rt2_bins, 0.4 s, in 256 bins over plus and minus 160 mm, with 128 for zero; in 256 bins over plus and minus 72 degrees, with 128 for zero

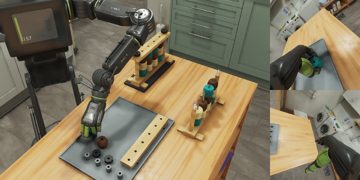R 580 -180 342, 0 0 -100, 100 0 0, 96, tips 15 -12 123, 21 106 124, 4 106 125, -13 107 122, -28 104 102. L 520 110 53, 0 -1 -100, -73 68 -1, 36, tips 15 -20 125, 24 -71 126, 6 -70 125, -10 -40 64, -21 -39 57. Base. Camera 1302 27 938, -71 24 -66, 34 94 -2

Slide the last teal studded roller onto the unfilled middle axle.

0 128 128 128 128 128 128 0 128 128 128 128 128 128 128 128 128 128 128 128 128 128 128 120 168 167 128 128 134 199 128 127 127 127 129 128 128 128 128 128 128 125 128 127 126 128 128 128
